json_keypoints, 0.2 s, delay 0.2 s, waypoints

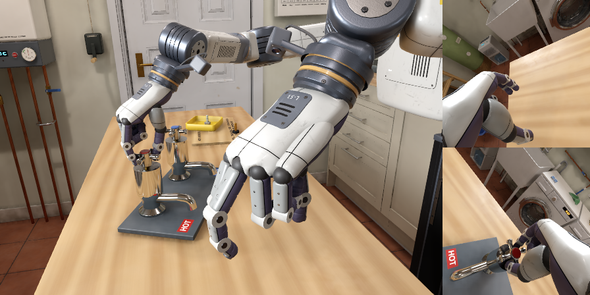R 742 45 130, 0 0 -100, 95 30 0, 12, tips 16 28 125, 16 67 125, 7 45 62, -10 43 56, -22 42 51. L 634 391 172, 0 0 -100, -96 -29 0, 77, tips 15 -1 125, 24 -93 126, 6 -93 125, -10 -41 66, -21 -39 60. Base. Camera 742 671 368, -22 -91 -35, -97 25 -4
{"right": {"points": [742.5, 45.2, 249.7, 726.7, 40.0, 129.7, 757.6, 49.8, 129.6], "thumb": [15.7, 28.5, 124.8], "index": [15.9, 66.7, 125.2], "middle": [6.6, 45.0, 62.3], "ring": [-9.7, 42.8, 55.9], "little": [-21.8, 41.8, 51.2]}, "left": {"points": [634.2, 391.0, 292.0, 587.3, 376.8, 172.2, 680.2, 404.6, 171.8], "thumb": [14.9, -1.0, 124.7], "index": [23.9, -92.7, 125.6], "middle": [6.1, -93.4, 124.8], "ring": [-10.0, -40.5, 65.7], "little": [-21.1, -39.2, 59.5]}, "base": [0.0, 0.0, 0.000]}

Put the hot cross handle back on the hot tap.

{"right": {"points": [742.1, 47.1, 273.0, 725.0, 41.7, 153.1, 758.6, 52.0, 153.0], "thumb": [15.7, 25.5, 124.8], "index": [14.9, 66.7, 125.2], "middle": [6.6, 44.6, 69.4], "ring": [-9.6, 41.3, 60.6], "little": [-20.9, 38.8, 55.6]}, "left": {"points": [634.2, 391.3, 291.9, 587.4, 377.1, 172.1, 680.4, 404.9, 171.7], "index": [23.9, -93.6, 125.6], "middle": [6.0, -93.9, 125.5], "little": [-20.8, -39.3, 59.7]}}
